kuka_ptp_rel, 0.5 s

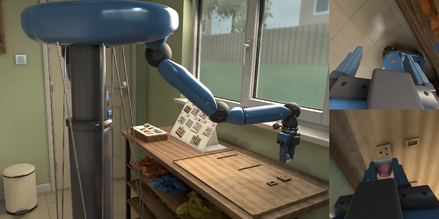R joints 70 42 57 0 -99 62, 278 -771 111, -1 0 -100, -74 67 0, 37. L joints 16 20 87 0 -108 -16, 535 350 76, 0 0 -100, 0 -100 0, 94. Torso joints 681. Base. Camera -1013 -648 548, 92 34 -18, 35 -94 2

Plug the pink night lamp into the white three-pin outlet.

R: PTP_REL {A1 -1.80, A2 -4.34, A3 10.37, A4 -0.05, A5 -4.92, A6 1.76}
R: GRIP(0.0)
L: PTP_REL {A1 0.11, A2 0.05, A3 -0.16, A4 0.06, A5 0.08, A6 -0.09}
